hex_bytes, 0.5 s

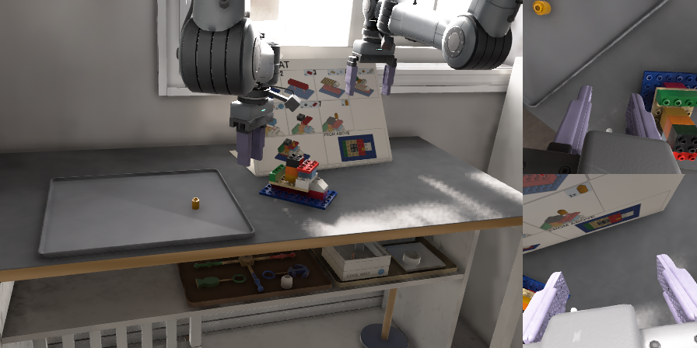R 293 276 1296, 0 100 0, 96 0 30, 94. L -1 377 1020, 1 100 0, 53 0 85, 38. Base. Camera 486, 2 38 93, 100 -6 0

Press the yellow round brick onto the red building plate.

800800800800800800000ACA3E89EB80280996198C800800800
